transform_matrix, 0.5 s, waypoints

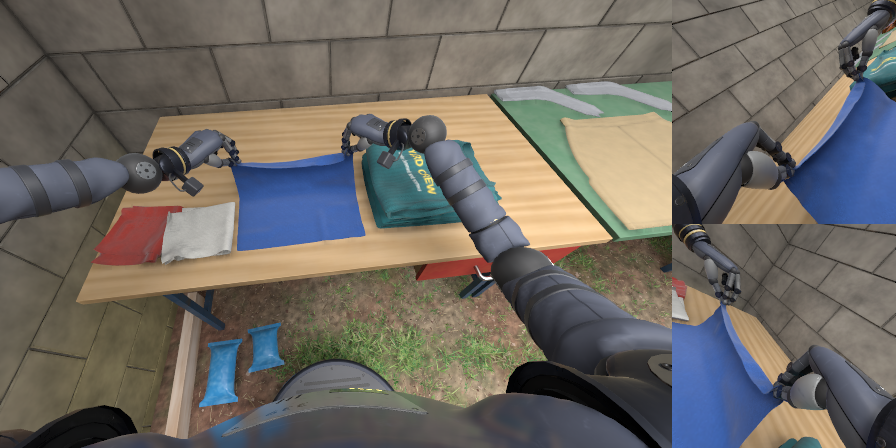R 666 -86 929, 33 34 -88, 62 63 47, 0, tips 16 42 125, 22 51 125, 6 47 125, -10 43 56, -22 42 51. L 653 207 929, 45 -30 -84, -70 47 -54, 0, tips 15 -40 125, 23 -47 125, 7 -53 127, -10 -43 56, -22 -42 51. Base. Head -5 55. Camera 122 -6 1372, 57 -5 -82, -9 -100 0
right matrix: -0.711 0.619 0.333 0.666 0.703 0.627 0.336 -0.086 -0.001 0.473 -0.881 0.929; gripper: 0.000; thumb: 0.016 0.042 0.125; index: 0.022 0.051 0.125; middle: 0.006 0.047 0.125; ring: -0.010 0.043 0.056; little: -0.022 0.042 0.051
left matrix: -0.557 -0.697 0.451 0.653 -0.831 0.467 -0.303 0.207 0.001 -0.544 -0.839 0.929; gripper: 0.000; thumb: 0.015 -0.040 0.125; index: 0.023 -0.047 0.125; middle: 0.007 -0.053 0.127; ring: -0.010 -0.043 0.056; little: -0.022 -0.042 0.051
base: 0.000 0.000 0.000
head: -0.088 0.960

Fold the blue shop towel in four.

right matrix: -0.729 0.621 0.287 0.626 0.684 0.658 0.315 -0.087 0.007 0.426 -0.904 0.919; thumb: 0.019 0.078 0.107; index: 0.019 0.035 0.118; middle: 0.003 0.031 0.115; ring: -0.011 0.043 0.056; little: -0.021 0.042 0.051
left matrix: -0.583 -0.710 0.395 0.613 -0.812 0.508 -0.287 0.205 0.003 -0.488 -0.873 0.919; thumb: 0.019 -0.075 0.107; index: 0.018 -0.033 0.117; middle: 0.005 -0.035 0.116; ring: -0.010 -0.042 0.057; little: -0.021 -0.042 0.051
base: 0.000 0.000 0.001
head: -0.085 0.960
